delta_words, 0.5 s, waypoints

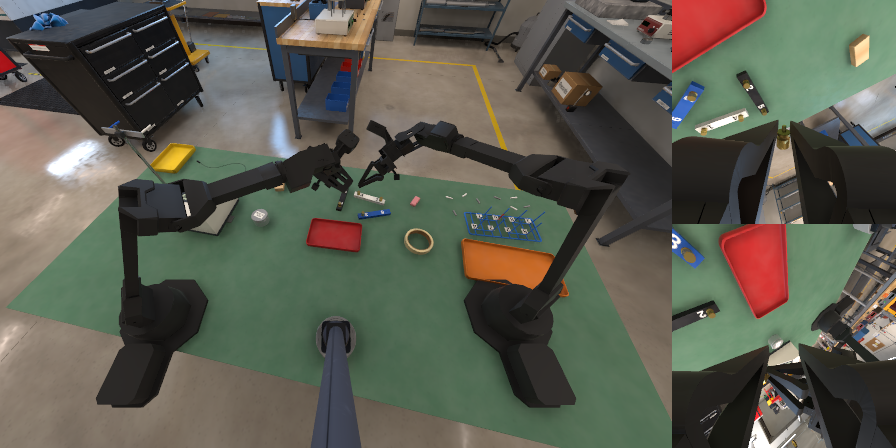R 74 467 476, -75 60 -28, -15 -56 -82, 27. L -26 486 512, 0 83 56, -78 -35 52, 10. Head 0 55. Camera 1508, 0 82 57, 100 0 0

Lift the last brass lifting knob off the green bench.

R left 31 up 35 away 25 tipnear 11 cw 3 tipleft 15 L right 23 up 48 near 36 tipaway 10 cw 20 tipleft 14 close 10
